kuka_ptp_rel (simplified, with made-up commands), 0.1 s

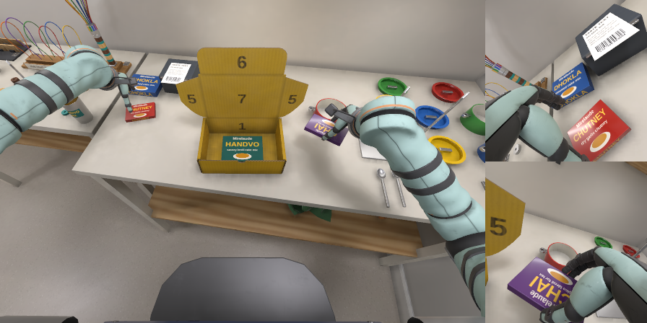R joints 27 42 -17 127 59 -116 120, 487 -232 129, 22 30 -93, 83 -56 1, 55, tips 13 4 105, 18 72 106, 4 72 105. L joints 63 56 -57 67 71 -64 62, 657 363 79, 0 0 -100, -97 -24 0, 81, tips 12 13 102, 18 -91 103, 4 -92 104. Torso joints 260. Base. Head 0 52. Camera 122 0 552, 53 0 -85, 0 -100 0

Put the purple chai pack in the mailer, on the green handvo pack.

R: PTP_REL {A1 1.43, A2 -1.39, A3 -2.05, A4 -0.05, A5 0.08, A6 1.17, A7 -2.23}
R: GRIP(40.1)
L: PTP_REL {A1 0.00, A2 0.02, A3 0.00, A4 0.07, A5 -0.02, A6 -0.03, A7 0.06}
